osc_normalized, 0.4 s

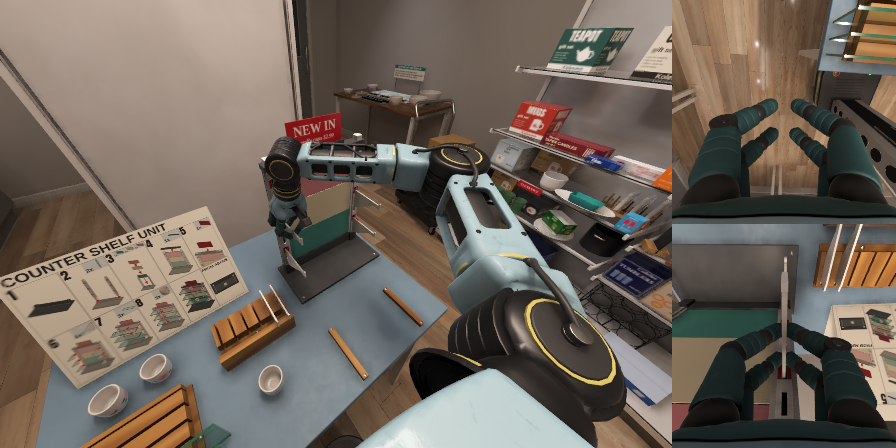R 545 -249 987, 22 -2 -97, 4 100 -1, 0, tips 19 -6 130, 19 7 131, -19 7 130, -19 -7 130. L 204 500 984, 0 0 -100, 0 -100 0, 12, tips 19 15 131, 19 -14 131, -19 -14 131, -19 14 131. Base. Head -40 40. Camera 117 -54 1386, 59 -49 -64, -64 -77 0

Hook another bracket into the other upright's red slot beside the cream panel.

[0.016, -0.002, -0.027, 0.000, 0.000, 0.000, 1.00, 0.000, -0.006, 0.005, 0.000, -0.002, -0.007, 0.000, 0.000, 0.000, 0.000, 0.004, -0.009, 0.000, 0.000, 0.000, 0.000, 0.000, 0.000, 0.77, 0.000, 0.000, 0.000, 0.000, 0.000, 0.000, 0.000, 0.000, 0.000, 0.000, 0.000, 0.000, 0.000, 0.000, 0.000, 0.000, 0.000]
